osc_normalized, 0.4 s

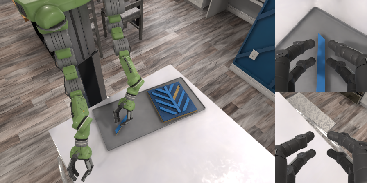R 534 -547 117, 43 -61 -67, -82 -57 0, 22, tips 18 -19 147, 18 19 147, -18 18 146, -18 -18 147. L 463 -198 63, 10 -67 -74, -99 -15 0, 21, tips 18 19 146, 18 -19 147, -18 -18 146, -18 18 146. Base. Camera 893 -578 1108, -38 47 -80, 77 63 1

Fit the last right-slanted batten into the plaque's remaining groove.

[0.000, 0.000, 0.000, 0.000, 0.000, 0.000, 0.65, 0.000, 0.000, 0.000, 0.000, 0.000, 0.000, 0.000, 0.000, 0.000, 0.000, 0.000, 0.000, 0.000, 0.000, -0.049, 0.000, 0.000, 0.000, 0.66, 0.000, 0.000, 0.000, 0.000, 0.000, 0.000, 0.000, 0.000, 0.000, 0.000, 0.000, 0.000, 0.000, 0.000, 0.000]
